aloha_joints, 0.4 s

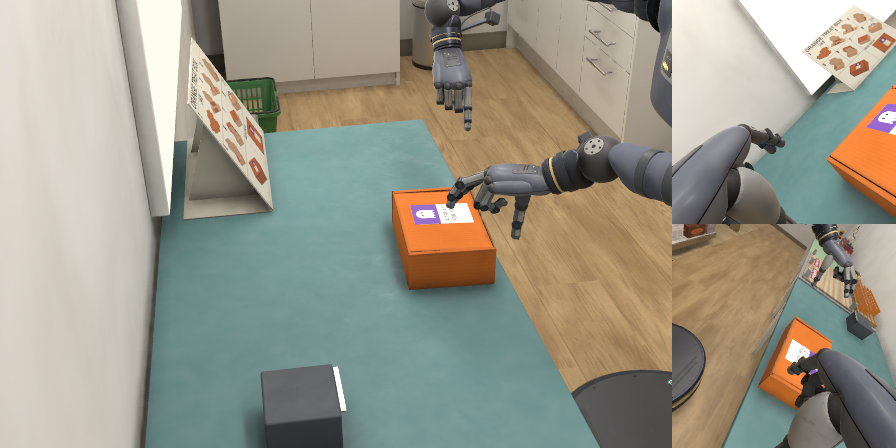R joints 82 63 -87 102 118 -67 -55, 464 -227 192, -8 0 -100, 4 100 0, 72, tips 15 -12 123, 16 105 124, 6 44 74, -9 40 66, -21 39 60. L joints 57 71 -75 130 18 -40 64, 513 200 192, 39 -16 -90, -84 34 -43, 96, tips 15 12 123, 24 -105 124, 6 -107 125, -10 -40 66, -21 -39 60. Torso joints 746. Base. Camera 842 1507 952, -5 -87 -50, -100 8 -4
[0.990, 1.248, -1.306, 2.268, 0.319, -0.706, 1.121, 1.00, 0.015, 0.012, 0.123, 0.024, -0.105, 0.124, 0.006, -0.107, 0.125, -0.010, -0.040, 0.066, -0.021, -0.039, 0.060, 1.431, 1.099, -1.514, 1.775, 2.061, -1.175, -0.962, 0.75, 0.015, -0.012, 0.123, 0.016, 0.105, 0.124, 0.006, 0.044, 0.074, -0.009, 0.040, 0.066, -0.021, 0.039, 0.060, 0.746, 0.000, 0.000, 0.000]

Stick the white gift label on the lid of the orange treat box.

done
